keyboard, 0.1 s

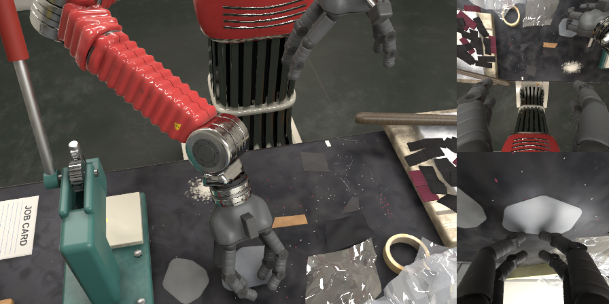R 36 656 303, 24 84 -50, 90 0 44, 18, tips 18 -17 146, 18 17 146, -18 17 147, -18 -17 147. L 161 405 544, 0 100 0, -98 0 -18, 126, tips 18 74 147, 18 -74 147, -18 -74 147, -18 74 147. Camera 682, -1 75 66, 100 1 0

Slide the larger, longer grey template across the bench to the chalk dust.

R> a3 w4
